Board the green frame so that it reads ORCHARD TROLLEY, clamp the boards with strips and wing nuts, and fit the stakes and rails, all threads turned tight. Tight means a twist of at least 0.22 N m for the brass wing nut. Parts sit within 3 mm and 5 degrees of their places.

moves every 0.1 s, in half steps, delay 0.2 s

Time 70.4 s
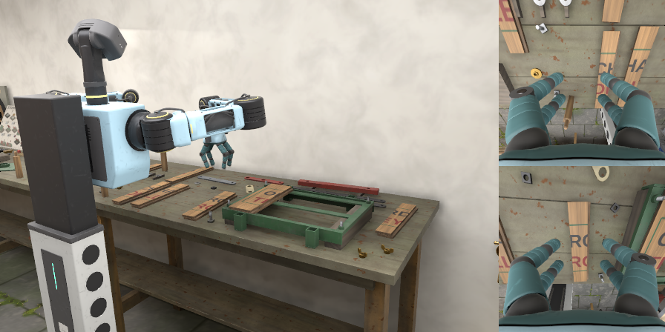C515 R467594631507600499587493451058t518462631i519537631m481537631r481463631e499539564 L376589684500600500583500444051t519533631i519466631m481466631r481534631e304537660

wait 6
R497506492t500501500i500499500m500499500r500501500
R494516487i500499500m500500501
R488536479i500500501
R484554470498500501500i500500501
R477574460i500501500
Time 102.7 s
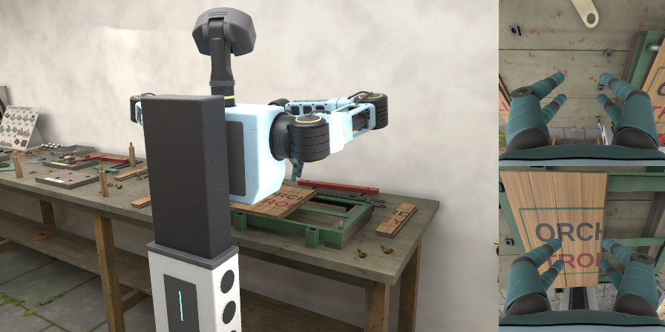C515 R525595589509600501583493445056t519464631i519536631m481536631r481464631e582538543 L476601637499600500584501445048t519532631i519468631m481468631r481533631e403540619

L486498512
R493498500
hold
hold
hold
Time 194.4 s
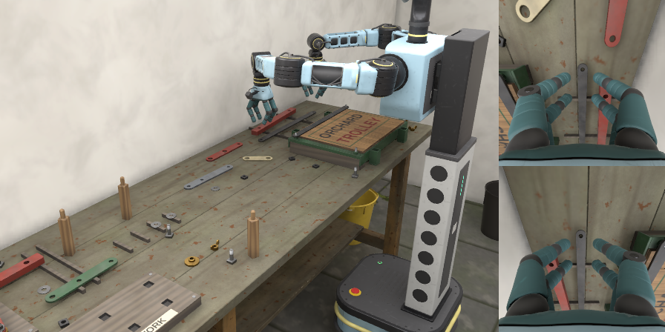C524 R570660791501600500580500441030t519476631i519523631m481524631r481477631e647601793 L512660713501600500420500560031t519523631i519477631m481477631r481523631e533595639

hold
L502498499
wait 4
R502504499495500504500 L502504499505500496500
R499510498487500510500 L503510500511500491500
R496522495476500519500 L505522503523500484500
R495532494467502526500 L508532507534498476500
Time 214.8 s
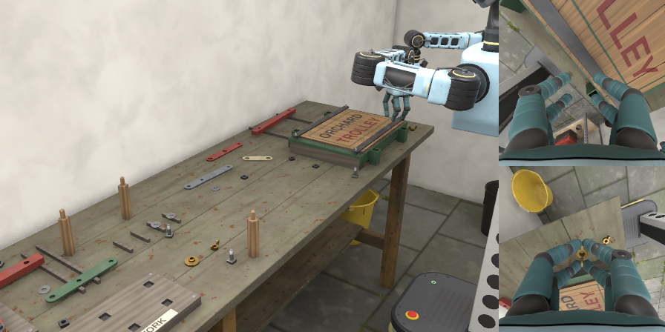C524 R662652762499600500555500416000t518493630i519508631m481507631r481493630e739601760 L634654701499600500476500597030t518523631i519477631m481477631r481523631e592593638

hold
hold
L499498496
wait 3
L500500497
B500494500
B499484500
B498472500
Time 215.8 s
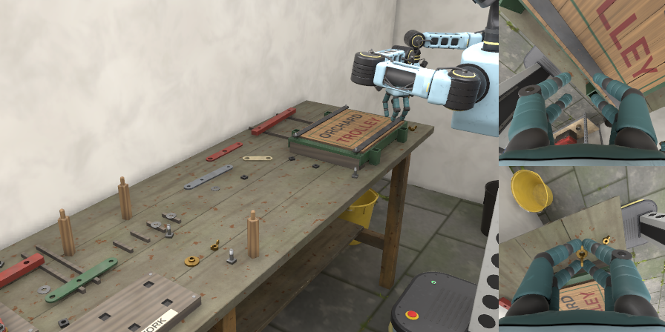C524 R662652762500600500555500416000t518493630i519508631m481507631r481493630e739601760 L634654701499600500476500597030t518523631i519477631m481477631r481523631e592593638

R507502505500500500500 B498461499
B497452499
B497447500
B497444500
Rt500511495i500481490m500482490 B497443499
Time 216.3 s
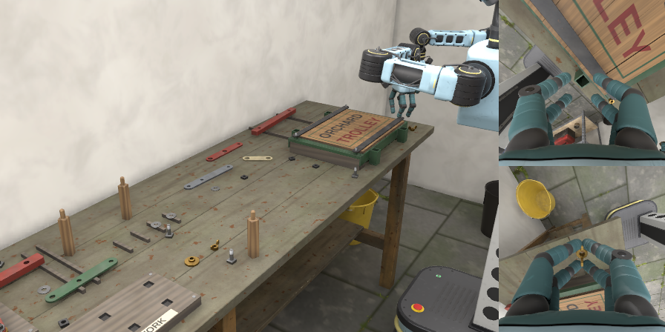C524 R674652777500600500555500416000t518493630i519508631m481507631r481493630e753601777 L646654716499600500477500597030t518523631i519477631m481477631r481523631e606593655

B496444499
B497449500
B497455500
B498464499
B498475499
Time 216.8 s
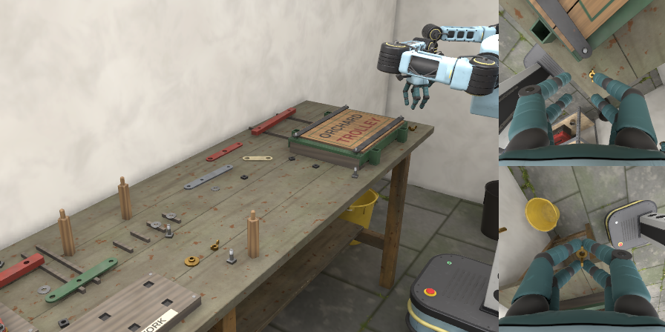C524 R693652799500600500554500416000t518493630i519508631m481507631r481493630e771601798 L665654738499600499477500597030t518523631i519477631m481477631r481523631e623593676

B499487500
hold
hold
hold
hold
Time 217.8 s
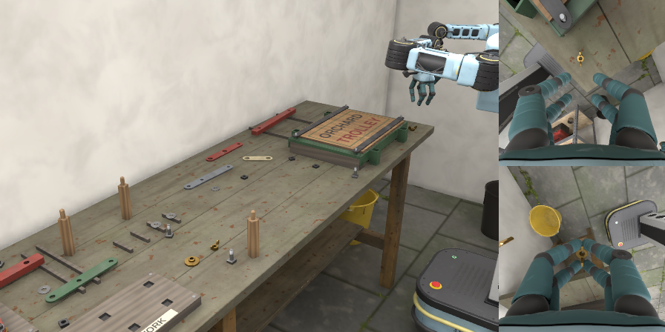C524 R699652806500600500554500416000t518493630i519508631m481507631r481493630e776601803 L671654745499600500477500597030t518523631i519477631m481477631r481523631e628593682

hold
hold
hold
hold
hold
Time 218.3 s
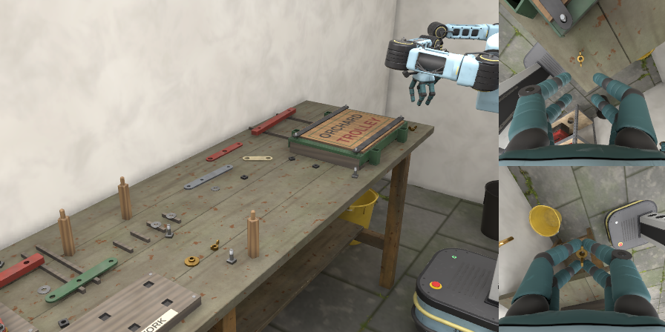C524 R699652806500600500554500416000t518493630i519508631m481507631r481493630e776601803 L671654745499600500477500597030t518523631i519477631m481477631r481523631e628593682

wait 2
L498508497t500490501i500505500m500505500r500495500
L496518495500498500500
L492534493500496500500t500495500i500505500m500505500r500495500
L488544491502494499500t500497500i500505500m500505500r500495500
L487552490i500505500m500505500r500495500
L487554490500494500500t500498499i500502499m500502499r500498499
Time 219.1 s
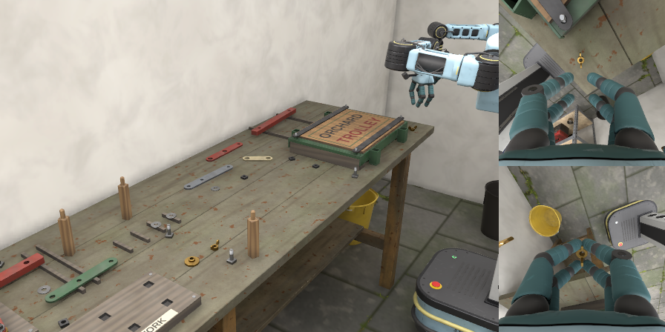C524 R699652806500600500554500416000t518493630i519508631m481507631r481493630e776601803 L669658745500600500475500597016t518515631i519483631m481482631r481517631e628596681

L487554490500494500500t500494497i500508497m500508497r500492497
L485554491500494500500t500499500i500502500m500502500r500498500
L488550491t500501501
L489546493502496499500
L493538495
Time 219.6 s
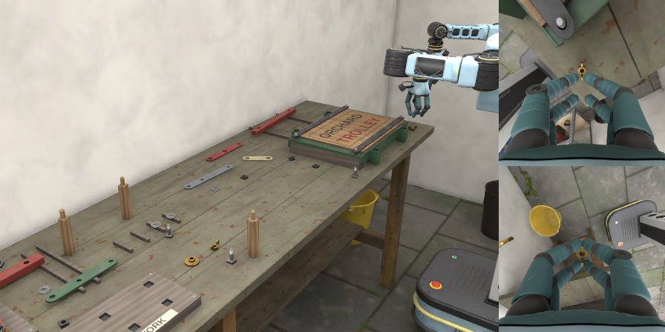C524 R699652806500600500554500416000t518493630i519508631m481507631r481493630e776601803 L667669743500600499471500596007t518511630i519488630m481488630r481512630e626601680

L496532495
L499528496
L500526497501500502500
L500524497
L500520497
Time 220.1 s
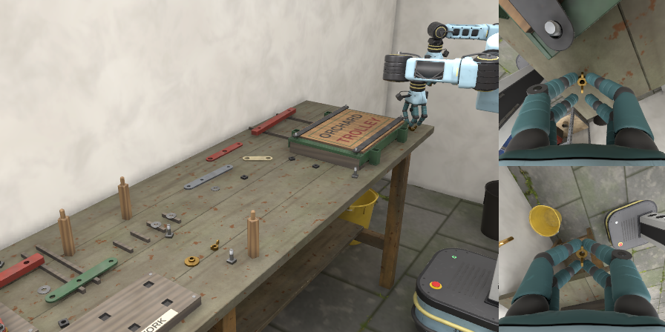C524 R699652806500600500554500416000t518493630i519508631m481507631r481493630e776601803 L665677743500600500470500595009t518513631i519487631m481487631r481513631e626605679

hold
hold
hold
Lt500495500i500505500m500505500r500495500
hold
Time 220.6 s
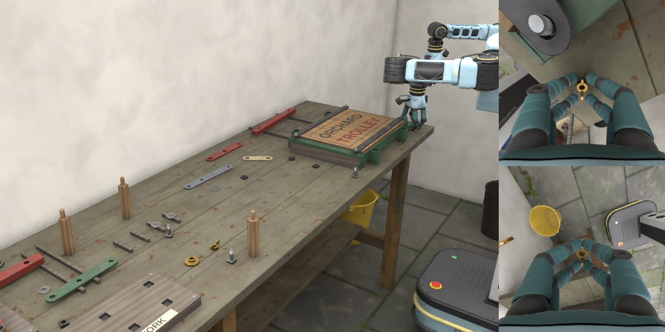C524 R699652806500600500554500416000t518493630i519508631m481507631r481493630e776601803 L665680743500600500470500595009t518513631i519487631m481487631r481513631e627606679

Lt500495500i500505500m500505500r500495500
Lt500495500i500505500m500505500r500495500
Lt500497499i500503499m500503499r500497499
L500500497t500493496i500511495m500510495r500490495
Lt500489494i500518491m500517491r500483491
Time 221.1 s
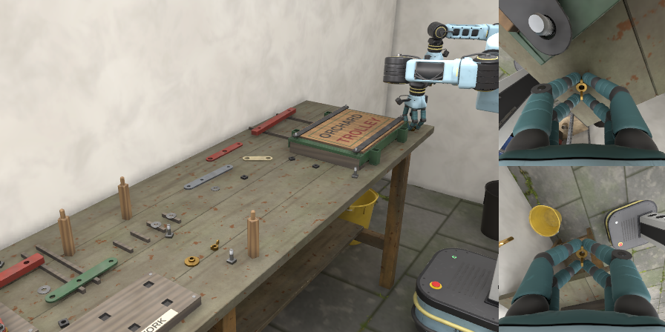C524 R699652806500600500554500416000t518493630i519508631m481507631r481493630e776601803 L665680743500600500470500595001t518508632i519491632m481491632r481509632e627606679

Lt500488493i500520489m500519489r500481489
Lm500518490r500482490
hold
Lt500489495i500518490r500483491
hold
Rt500510496
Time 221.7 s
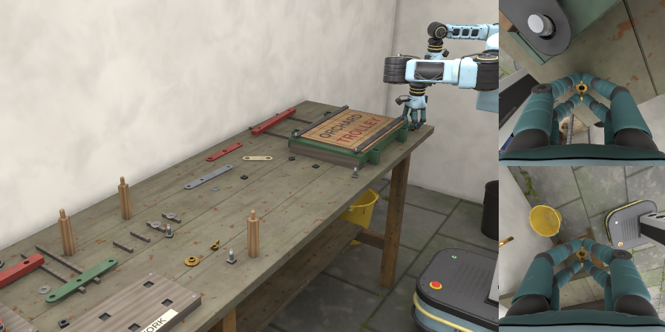C524 R699652806500600500554500416000t518493630i519508631m481507631r481493630e776601803 L665680743500600500470500595000t518507630i519492631m481493631r481507631e627606679

hold
hold
R494498489500494500500 L500490497
R485498478500484500500 L500480497
R469498458500468500500 L500464497
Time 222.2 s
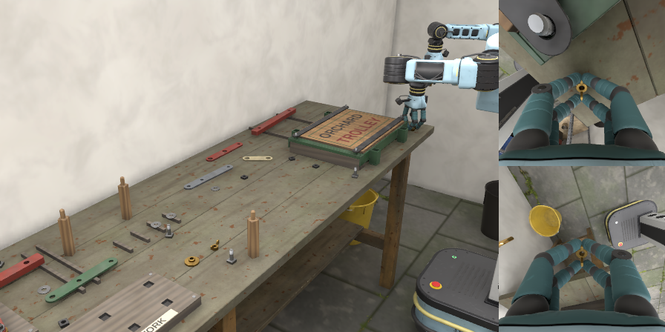C524 R699652805500600500556500417000t518493631i519507631m481507631r481493630e775601804 L665679743500600500470500595000t518507630i519492631m481493631r481507631e627606679

R452498439500452500500 L500452497
R434498417500436500500 L500430497
R423498403500424500500 L499410496
R421498400500420500500 L489392493500498500500
R426498403500424500500 L475388484500492500500
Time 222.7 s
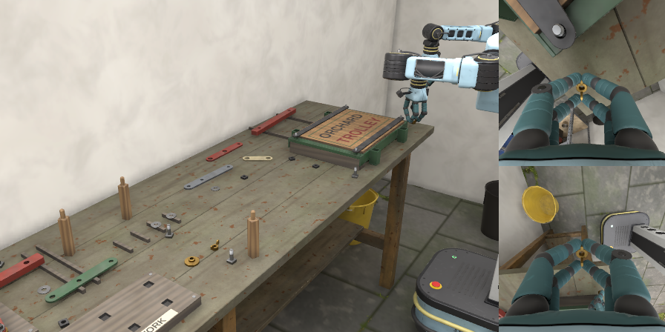C524 R688652793500600500581500441000t518493631i519507631m481507631r481493630e763603806 L665668743500600500470500595000t518507630i519492631m481493631r481507631e626600678

R436498416498434501500 L446410467500470500500
R448498431500446503500e429500495 L416440449499446498500
R463498450500462503500 L396470437499432498500
R476498466498476501500 L385490432499428498500
R487498480500488500500 L384500431498428501500
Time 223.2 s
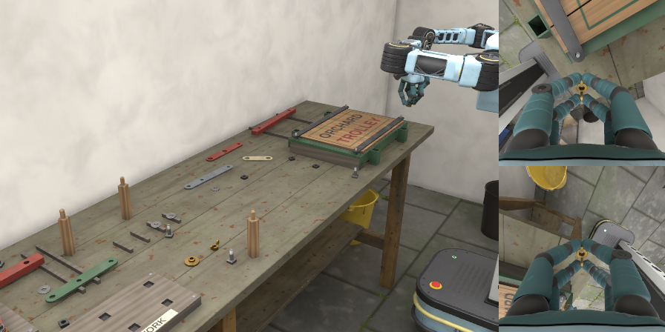C524 R675652777500600500599500483000t518493631i519507631m481507631r481493630e745604806 L653652736500600501448500585000t518507630i519492631m481493631r481507631e620593666

L385502432498430501500
L392502435498434501500
L402500440498440501500
R502500499498500501500 L418500450498450501500
L433500461498460501500
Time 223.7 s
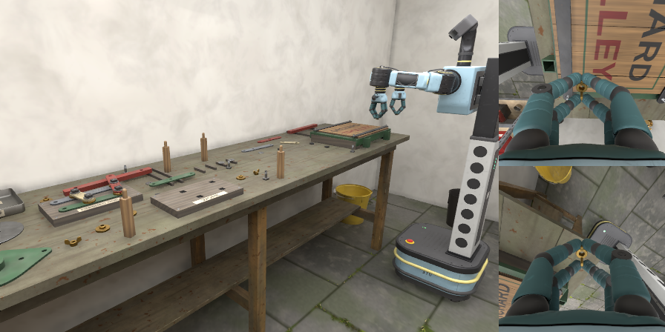C518 R736582783500600500597500474000t518493631i519507631m481507631r481493630e809534803 L685582738501600500422500562000t518507630i519492631m481493631r481507631e661524665

L450500480499472501500
R503498500 L467500485499482501500
L484500491500490500500
hold
hold
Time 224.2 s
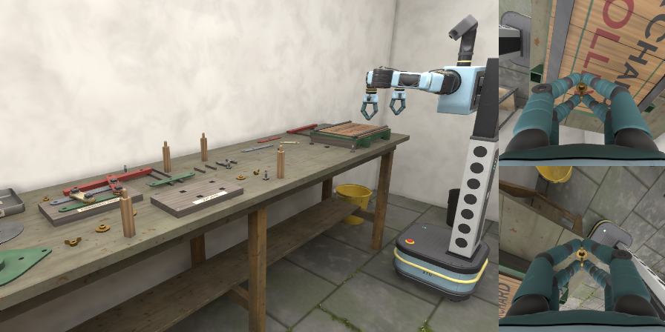C518 R736582783500600500597500474000t518493631i519507631m481507631r481493630e810534803 L674582734500600500410500545000t518507630i519492631m481493631r481507631e660524658

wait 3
L503498500
hold
L503498500
hold
hold
B499503500
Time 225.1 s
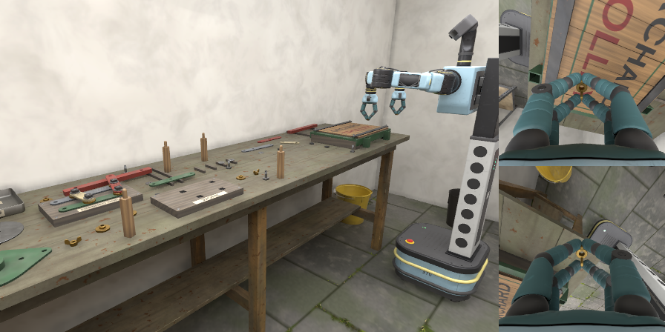C518 R736582783500600500597500474000t518493631i519507631m481507631r481493630e810534803 L674582734500600500410500544000t518507630i519492631m481493631r481507631e660524658

B498512500
B495525500
B493539499
B490549499
L497500492 B489557499
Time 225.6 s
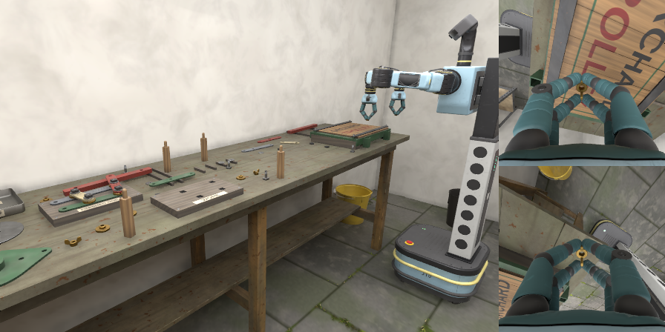C518 R731582776499600499597500474000t518493631i519507631m481507631r481493630e804534795 L669582727500600500410500544000t518507630i519492631m481493631r481507631e654524650

B488561499
B488562499
B488559499
B490554499
B491546499
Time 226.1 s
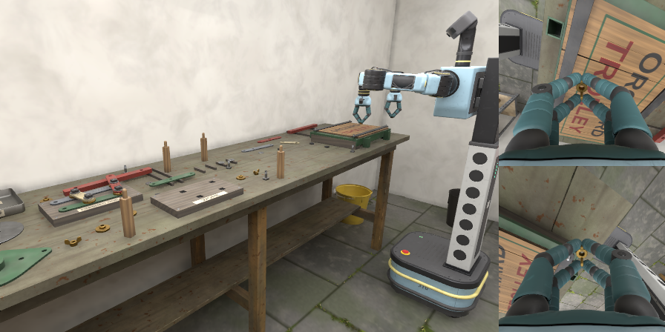C518 R713582748500600500597500474000t518493631i519507631m481507631r481493630e787534769 L651582699501600500410500544000t518507630i519492631m481493631r481507631e636524624

B493535500
R504500504500500500500 B496523500
hold
hold
hold
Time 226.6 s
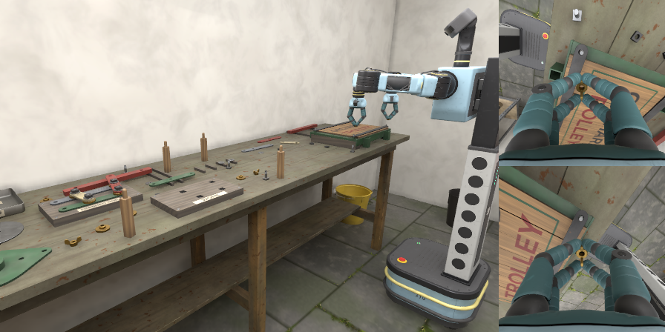C518 R703582734500600500596500474000t518493631i519507631m481507631r481493630e778534755 L641582685501600500410501545000t518507630i519492631m481493631r481507631e627524611

hold
Rt500511495r500517492
hold
hold
R503500500
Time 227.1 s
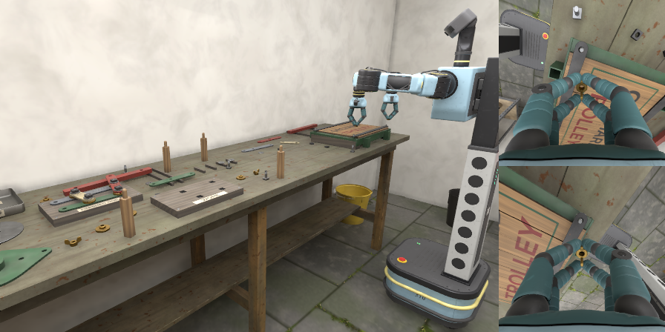C518 R704582735500600500596500474000t518493631i519507631m481507631r481492631e778534755 L642582686501600500410500544000t518507630i519492631m481493631r481507631e627524611

hold
hold
hold
hold
Lt500490496i500518490r500482490
hold
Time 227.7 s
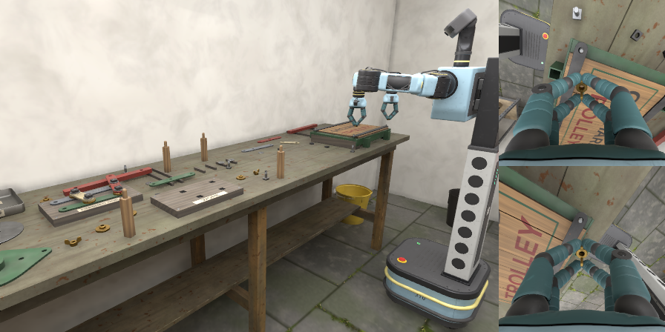C518 R704582735500600500596500474000t518493631i519507631m481507631r481492631e778534755 L642582686500600500410500545000t518507630i519492631m481493631r481507631e627524611

hold
hold
R503504508 L498502490
R506508520 L494506483
R510518537 L488514466
R511524546 L482520455
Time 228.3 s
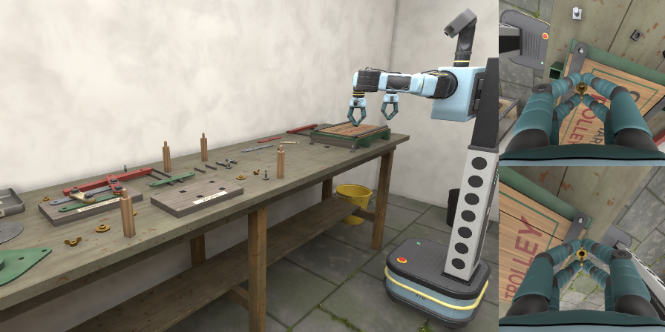C518 R704583736500600500596500474000t518493631i519507631m481507631r481492631e778534755 L642582686500600500410500544000t518507631i519493631m481493631r481507630e627524610

R513526545 L479522450
R511526535r500518491 L480522454
R506524520 L486520465
R503522511 L492520479
R502518504 L497518489499500501500
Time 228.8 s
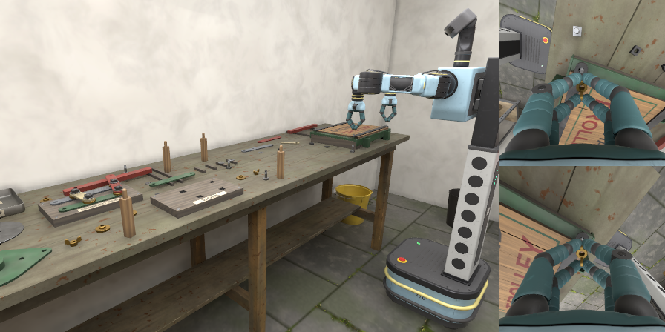C518 R706588744500600499596500474000t518493631i519507631m481507631r481492631e782536755 L638587677501600500410500544000t518507631i519493631m481493631r481507630e627527601

R501514499 L500516494
R501512499 L501514499
R501508499 L501512499
R501506499 L501510499
R501502499500508500500 L501508499501508501500
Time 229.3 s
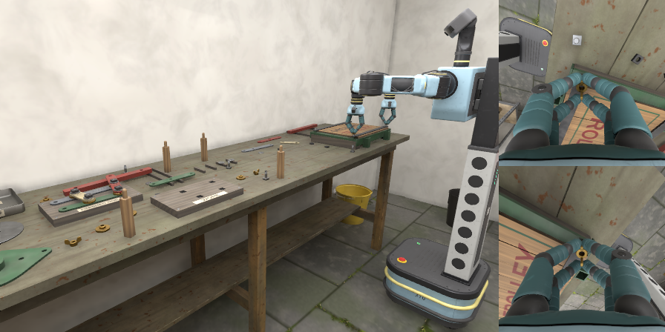C518 R706591745500600500596500474000t518493631i519507631m481507631r481492631e782537755 L637590675500600500410500545000t518507631i519493631m481493631r481507630e627528600

R501502499500548500500 L501504499500548500500
R501502499500596500500 L500502500500596500500
R501502499500632500500 L500502500500632500500e500500503
R501502499500648500500 L501502501500648500500
R501502499500652500500 L503502500500652500500
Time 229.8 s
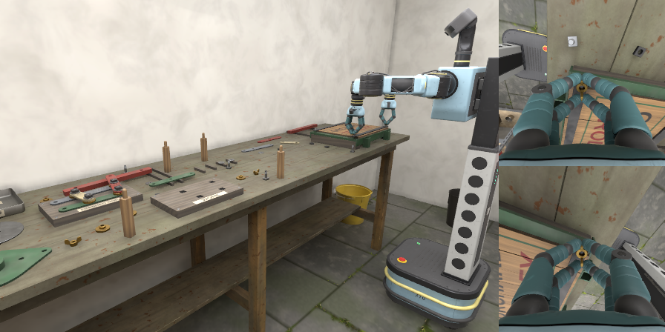C518 R706592745500600500583500445000t518493631i519507631m481507631r481493631e782538755 L637591675500600500429500570000t518507631i519493630m481493630r481507630e627528600

R501502499500652500500 L503502500500652500500
R501502499500652500500e500508500 L503502500500652500500e500498503
R501502499500644500500 L503502500500644500500
R501502499500604500500 L501502499500604500500
R501502499500558500500
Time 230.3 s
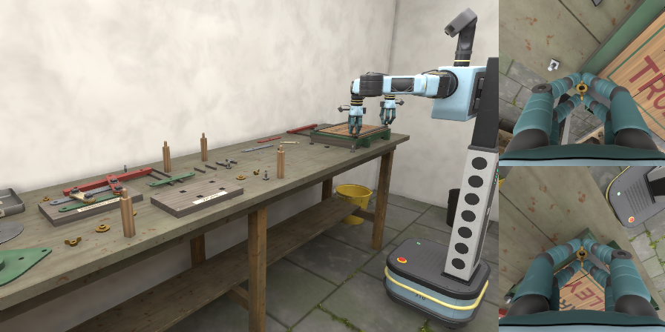C518 R706592745500600500490500401000t518493631i519507631m481507631r481493631e782539755 L637591676500600500529500596000t518507631i519493630m481493630r481507630e627528600

L501502499500522500500
hold
hold
hold
Rt500506498i500491496m500490496r500509496 Lt500495498i500509496m500509496r500490496
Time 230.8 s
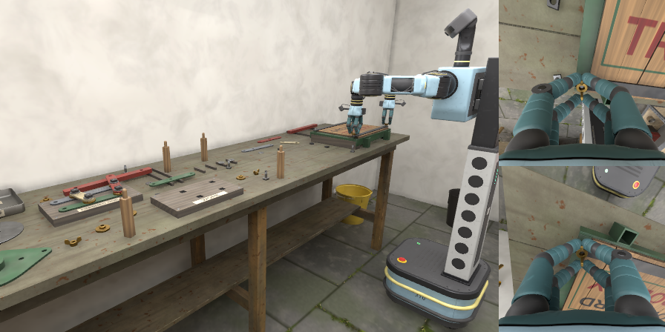C518 R706592745500600500456500410000t518493631i519507631m481507631r481493631e782539754 L637592676500600500561500579000t518507631i519493630m481493630r481507630e627528600

Rt500499500i500499500m500499500r500499500 Lt500501500i500501500m500501500r500501500
Rt500498500i500502500m500502500r500498500 Lt500502500i500498500m500498500r500502500
Rt500496500i500504500m500504500r500496500 Lt500504500i500496500m500496500r500504500
Rt500496500i500505500m500505500r500496500 Lt500504500i500496500m500496500r500504500
hold
Rt500498500 Lt500502500i500498500m500498500
Rr500498500 Lt500502500m500498500
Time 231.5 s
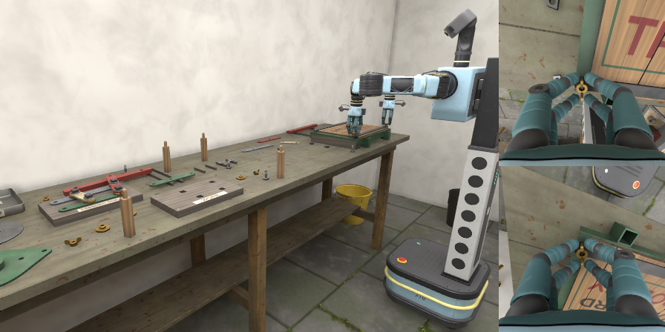C518 R706592745500600500456500410010t518487631i519513631m481513631r481487631e782540754 L637592676500600500561500579009t518513631i519488631m481488631r481513631e627528600

R500494500496500493500t500499500r500499500 L501496499496500493500i500499500r500501500
R499490501489500479500 L500492500487500482500i500499500
R494486503483500465500 L499488501478500471500
R492488503479500458500e418488497 L497488503473500464500
R492490503479500455500e413480493 L494490503471500461500
R494492500479500455500e416468490 L494492503471500461500
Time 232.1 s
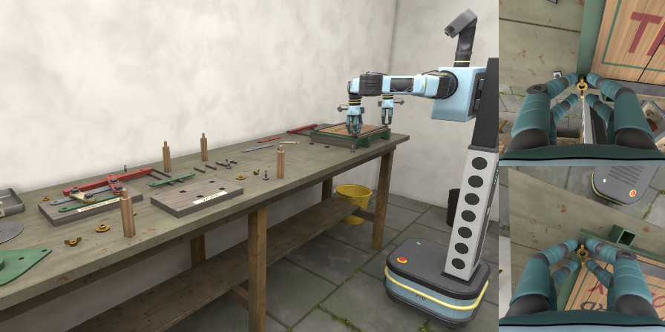C518 R706591746512599494456500410011t518486631i519514631m481514631r481486631e774539754 L637591676511599492561500580011t518514631i519486631m481486631r481514631e626528605

R497494500482500461500e422470487 L497494503473500464500
R497494500486500471500 L499496501479500472500
R505496513491500480500e462480491 L509496511487500482500
R516498532e484474499 L523498528
R534500543e511470505 L541498533e508506541
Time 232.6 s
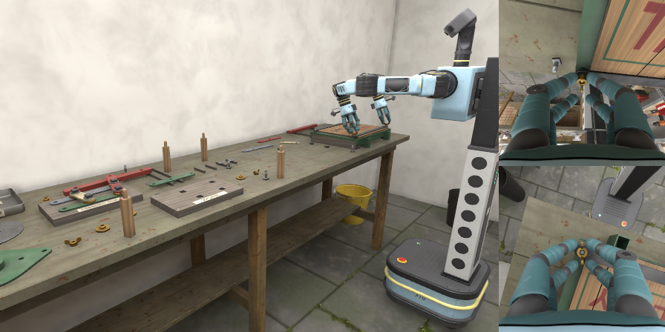C518 R705589746539590480456500410011t518486631i519514631m481514631r481486631e760534752 L636589676535590474561500580012t518514631i519486631m481486631r481514631e628530616

R549498535e536472512 L556498525
R558500511m500497499 L561498500
R559500478m500495498 L556500470i500504499
R544500453m500494498 L535500445i500505499
R518498434m500497499 L504500435i500502500
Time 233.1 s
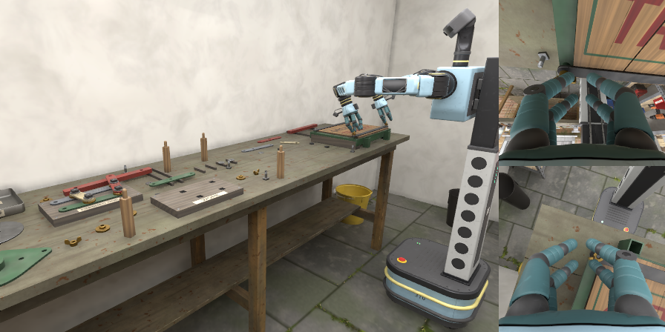C518 R712589752542588479456500410011t518486631i519514631m481516632r481486631e767529754 L644589680537589472561500579014t518514631i519484631m481486631r481514631e628530618

R489500430 L475500433
R471500429m500503501 L457502435i500497501
R456502442m500506502e447486489 L446502449i500495502e496502466
R445500459m500505502 L438502472i500496501e500500483
R443500490 L442500500e500498514
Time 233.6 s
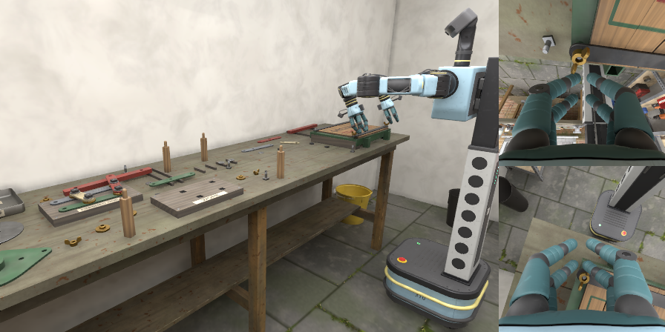C518 R713589739542589479456500410011t518486631i519514631m481510630r481486631e765529754 L643589668537589472561500579009t518514631i519489630m481486631r481514631e627530606

R447500519 L451500528
R463500545 L472500550t501497499
R483502561r500504499 L496502562
R508504571 L522504567
R529502571r500498501 L543502565
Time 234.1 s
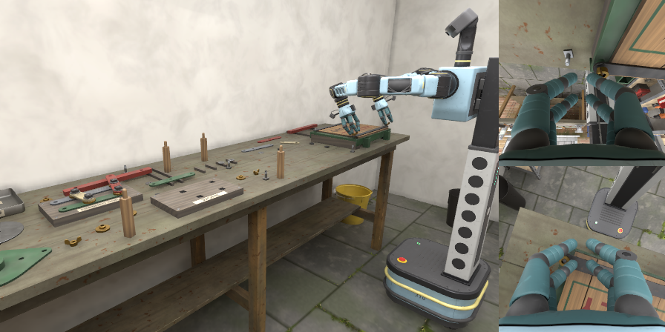C518 R703589739542588479456500410011t518486631i519514631m481514631r481488630e755527751 L633589670537588472561500579010t518512630i519486631m481486631r481514631e627530613

R547500558r500495501 L558498549t500503501
R561498538r500496501 L569496526
R564498508 L565498495
R559498478m500498499 L554498469
R543500455m500496499 L534498447i500503499
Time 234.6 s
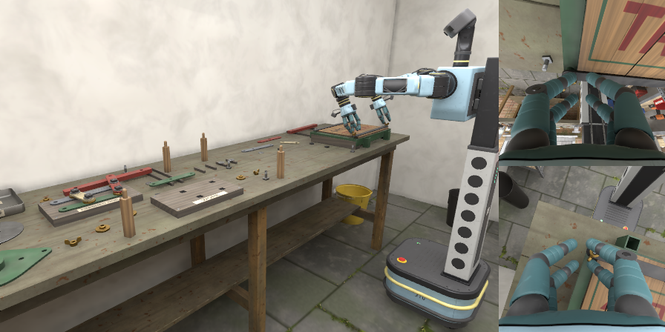C518 R710590752541589479456499410011t518486631i519514631m481517632r481486631e764527754 L642590681537589472561500579014t519514631i519483632m481486631r481514631e629531620

R518498437 L508498436i500501500
R492498429 L481500433
R475500427 L461502433
R459502439m500505502 L448504448i500495502
R446502458m500504501 L438502469
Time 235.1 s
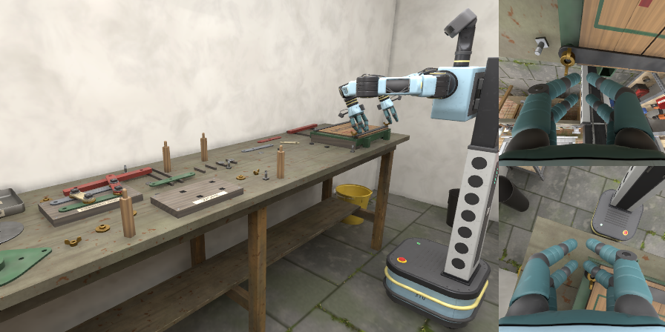C518 R715589742541589479456500410011t518486631i519514631m481510630r481486631e767527754 L645589671536589472561500579008t519514631i519490630m481486631r481514631e627531608

R443500488 L441500499
R445500517m500501500 L450500527
R460500542r500503499 L469500548
R480502559r500504499 L493502560t500498500
R503504569 L517504566e509494566
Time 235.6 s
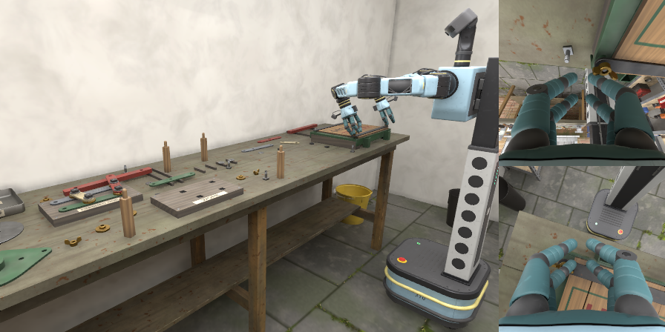C518 R705589737542588479456500410011t518486631i519514631m481514631r481484631e756528751 L634589668537588472561500579012t518514631i519486631m481486631r481514631e627531610

R526502571r500498501 L540500565e512498563
R546498560r500496502 L557496551t500503501e510500545
R561496541r500496502 L567496531e506502525
R563498512r500498501 L565498501
R560500483r500499500 L556500473
